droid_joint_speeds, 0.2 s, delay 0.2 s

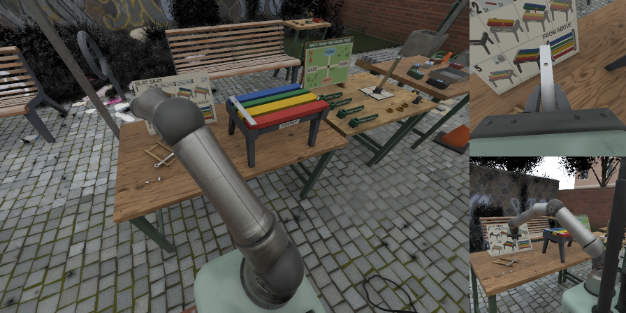R joints -25 44 -7 74 -47 42 82, 762 148 185, 62 -36 -70, -50 -87 0, 26. Torso joints 390. Camera 6 121 680, 62 -25 -75, -37 -93 0

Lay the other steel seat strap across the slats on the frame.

[0.42, -0.40, 0.10, 0.36, 0.01, -0.20, -0.33, 1.00, -0.002]
